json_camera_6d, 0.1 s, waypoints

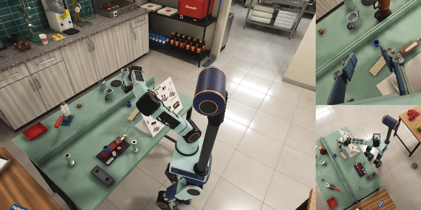R -219 -132 1492, -30 26 92, 87 -33 38, 64. Base. Camera 1199, 1 -75 -66
{"arm": {"position": [-0.219, -0.132, 1.492], "rotation": [-0.401, -0.907, 0.127, 0.866, -0.330, 0.376], "gripper": 0.064}, "base": [0.000, 0.000, 0.000]}

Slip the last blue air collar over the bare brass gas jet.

{"arm": {"position": [-0.217, -0.108, 1.591], "rotation": [-0.695, -0.717, -0.048, 0.537, -0.563, 0.628], "gripper": 0.064}, "base": [0.000, 0.000, 0.000]}
